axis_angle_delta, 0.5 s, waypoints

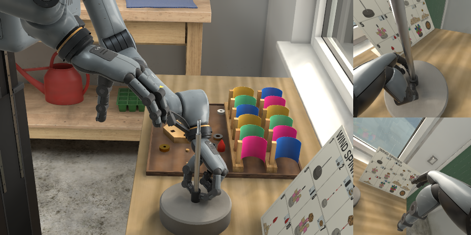R 465 -295 379, 22 1 -98, 97 6 22, 96, tips 17 -13 122, 29 106 123, 6 107 125, -18 107 121. L 516 -53 54, -18 -43 -89, -97 23 9, 7, tips 17 -29 108, 25 -60 109, 6 -45 63, -14 -43 57. Base. Camera 828 -1047 812, -31 83 -47, 93 36 2

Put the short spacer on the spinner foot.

right position: 0.0 0.0 0.0; thumb: 0.0 0.0 0.0; ring: 0.0 0.0 0.0
left position: 0.0 0.0 -0.2; rotation: 0.83 0.48 0.27 0.1; gripper: 1.4; thumb: 0.0 0.5 0.0; index: 0.1 -0.6 0.0; middle: 0.0 0.0 0.1; ring: 0.0 0.0 0.1
base: 0.0 0.0 0.0
